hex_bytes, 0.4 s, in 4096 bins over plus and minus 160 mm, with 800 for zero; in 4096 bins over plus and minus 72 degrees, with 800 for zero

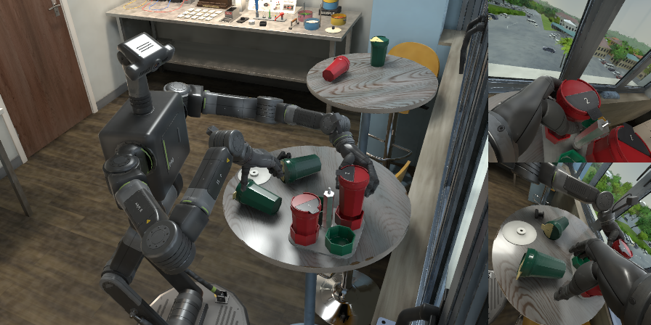R -7 822 1052, 0 100 8, 81 -5 59, 92, tips 15 -7 124, 21 100 126, 4 100 125, -13 101 122, -28 101 104. L 262 834 1006, -35 53 -77, -91 2 42, 64, tips 14 -6 124, 21 -86 125, 4 -85 125, -13 -84 122, -28 -81 109. Base. Camera 2014, -3 59 81, 100 6 0

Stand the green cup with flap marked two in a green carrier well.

A4F8B8A558286E065A0A68008008008008008008008008008008008008008008007FB8037F58008008007AD8178017FF800800800800800800800800800800800800800800800
